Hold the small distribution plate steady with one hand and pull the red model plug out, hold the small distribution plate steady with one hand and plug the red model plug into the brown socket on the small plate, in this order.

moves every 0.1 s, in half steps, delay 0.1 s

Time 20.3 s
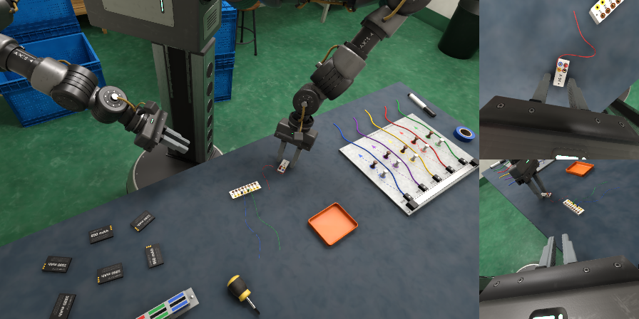C550 R476656391582557495494500400014e362591406 L549679400487597477412500548034e597563431

L513450523
L519426535
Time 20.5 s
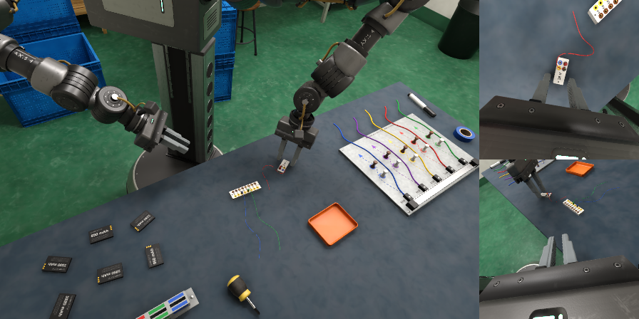C550 R476656391582557495494500400014e362591406 L549676401487597478412500548034e597561433

L522416543
L520416544
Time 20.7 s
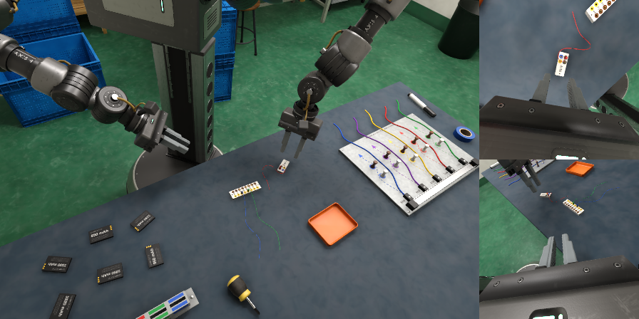C550 R476656391582558495494500400014e362591406 L551669405487597477412500548034e597553439

L515438533
L508470516
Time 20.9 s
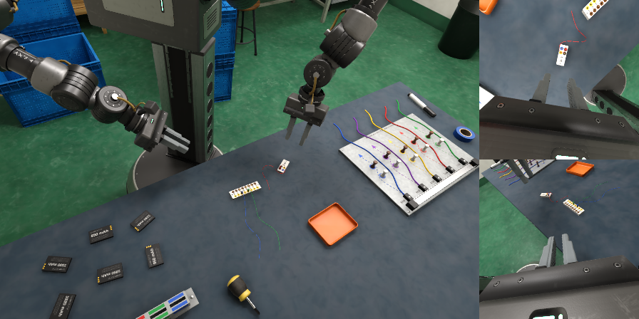C550 R476656391582557495494500400014e362591406 L553660409487597477412500548034e595543447

hold
hold
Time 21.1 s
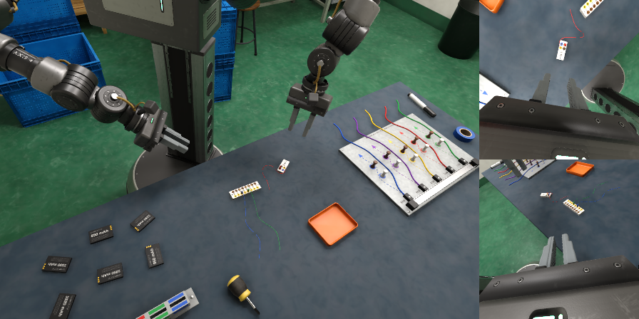C550 R476656391582557495494500400014e362591406 L554656412487597477412500548034e593538451

hold
hold
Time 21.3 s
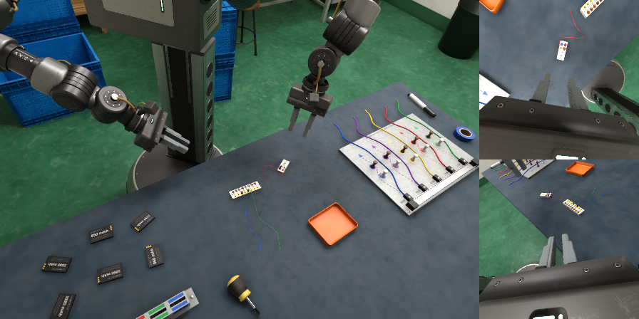C550 R476656391582557495494500400014e362591406 L554656411487597477412500548034e593539451

hold
hold
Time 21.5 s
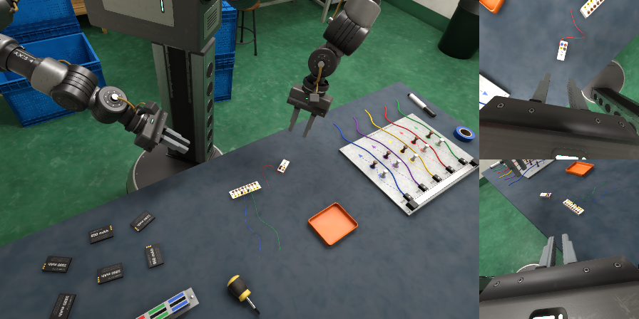C550 R476656391582557495494500400014e362591406 L554656411487597477412500548034e593539451

hold
hold
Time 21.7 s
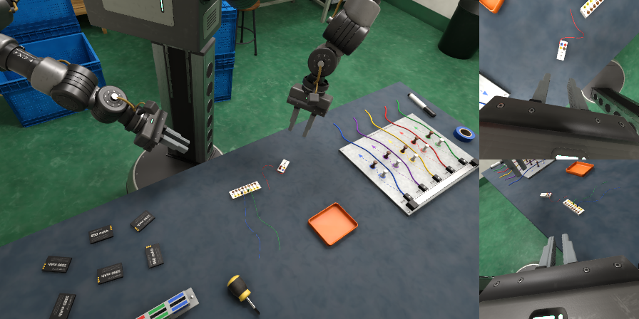C550 R476656391582557495494500400014e362591406 L554656411487597477412500548034e593539451

hold
hold
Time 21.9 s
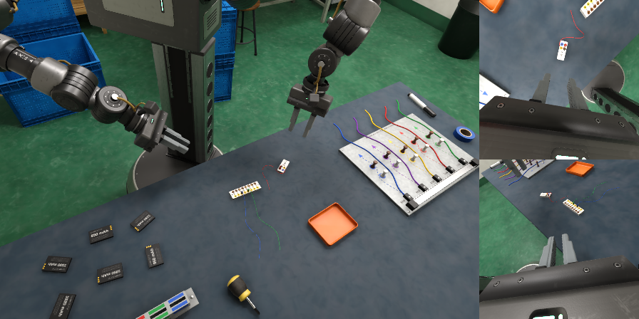C550 R476656391582558495494500400014e362591406 L554656411487597477412500548034e594539451

hold
hold
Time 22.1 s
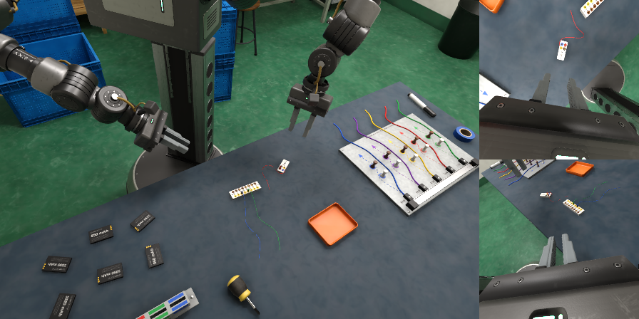C550 R476656391582557495494500400014e362591406 L554656411487597477412500548034e594539451

hold
hold
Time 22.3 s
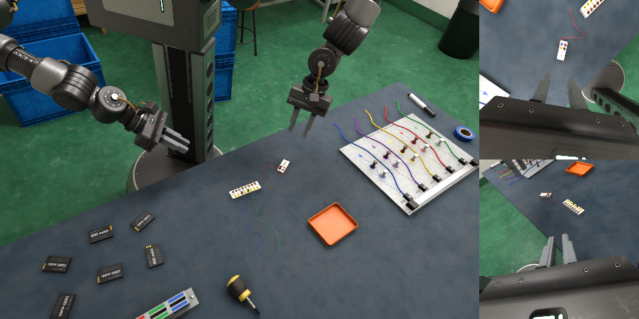C550 R476656391582557495494500400014e362591406 L554656411487597477412500548034e594539451

hold
hold
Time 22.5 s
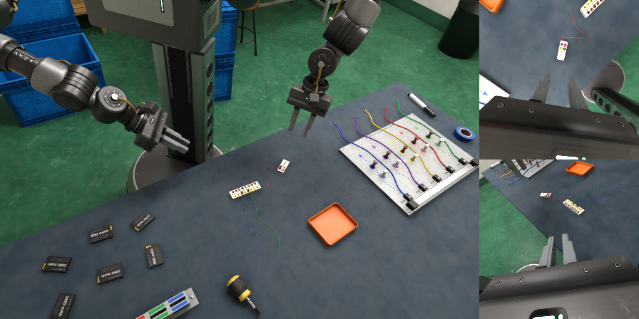C550 R476656391582557495494500400014e362591406 L554656411487597477412500548034e594539451

done
